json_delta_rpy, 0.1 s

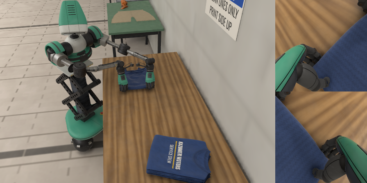R 502 93 824, -30 17 -94, 81 -48 -35, 41, tips 15 20 124, 21 75 125, 4 77 125, -13 77 121, -27 79 110. L 648 240 824, -19 28 -94, -54 77 34, 43, tips 15 -19 124, 21 -76 125, 4 -78 125, -13 -76 122, -28 -78 109. Base. Camera 1692 -1098 2019, -53 60 -60, 77 64 -3

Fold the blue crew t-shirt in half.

{"right": {"position": {"x": -0.5, "y": 0.6, "z": -0.5}, "rotation": {"roll": 0.5, "pitch": 0.5, "yaw": 0.0}, "grip": 0.42, "thumb": {"thumb_x": 0.4, "thumb_y": 2.5, "thumb_z": -0.3}, "index": {"index_x": -0.2, "index_y": -2.2, "index_z": 0.1}, "middle": {"middle_x": 0.0, "middle_y": -2.3, "middle_z": -0.3}, "ring": {"ring_x": 0.0, "ring_y": -1.9, "ring_z": 0.0}}, "left": {"position": {"x": -0.6, "y": 1.8, "z": 0.7}, "rotation": {"roll": 0.4, "pitch": 0.6, "yaw": 0.0}, "grip": 0.09, "thumb": {"thumb_x": 1.2, "thumb_y": -10.9, "thumb_z": -4.1}, "index": {"index_x": -0.1, "index_y": 7.1, "index_z": -2.0}, "middle": {"middle_x": 0.0, "middle_y": 4.8, "middle_z": -0.8}, "ring": {"ring_x": 0.0, "ring_y": 3.0, "ring_z": 0.0}, "little": {"little_x": -0.1, "little_y": 2.3, "little_z": 0.0}}}
